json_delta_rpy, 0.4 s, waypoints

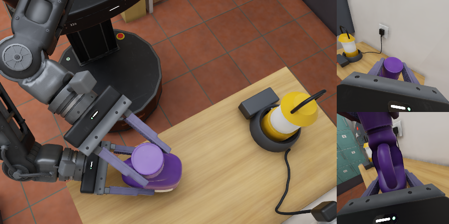R 700 -89 69, 52 81 -25, 84 -54 -1, 73. L 709 -84 217, 81 40 -43, 43 -90 -2, 57. Camera 793 -115 687, -30 20 -93, 49 87 3

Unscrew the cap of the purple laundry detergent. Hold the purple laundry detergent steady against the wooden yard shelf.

{"right": {"position": {"x": 0.4, "y": 2.6, "z": -1.8}, "rotation": {"roll": -0.6, "pitch": 0.2, "yaw": 0.1}, "grip": 0.58}, "left": {"position": {"x": -0.8, "y": -3.1, "z": 4.0}, "rotation": {"roll": -0.7, "pitch": 0.1, "yaw": 0.0}, "grip": 0.61}}
